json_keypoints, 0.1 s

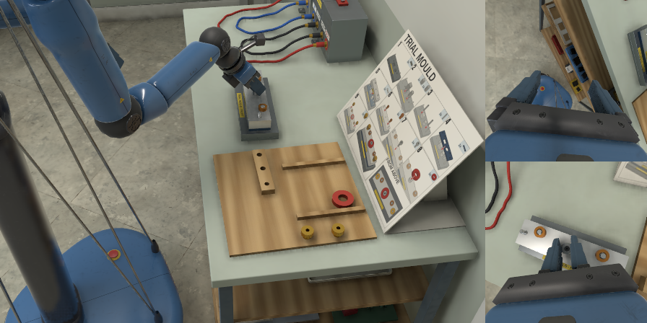R 556 9 83, 56 11 -82, 20 -98 0, 20. L 200 233 124, 49 7 -87, 55 -80 24, 94. Base. Camera 34 -1085 968, 29 66 -69, 92 -40 0
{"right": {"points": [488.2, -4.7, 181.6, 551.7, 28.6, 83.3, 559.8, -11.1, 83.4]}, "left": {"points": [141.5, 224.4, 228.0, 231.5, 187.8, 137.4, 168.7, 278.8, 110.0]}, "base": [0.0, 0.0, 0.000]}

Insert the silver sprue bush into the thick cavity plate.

{"right": {"points": [488.3, -4.7, 177.4, 553.8, 18.7, 79.1, 557.9, -1.1, 79.2]}, "left": {"points": [141.5, 224.4, 228.3, 231.4, 187.8, 137.6, 168.6, 278.9, 110.2]}, "base": [-0.1, -0.1, 0.000]}
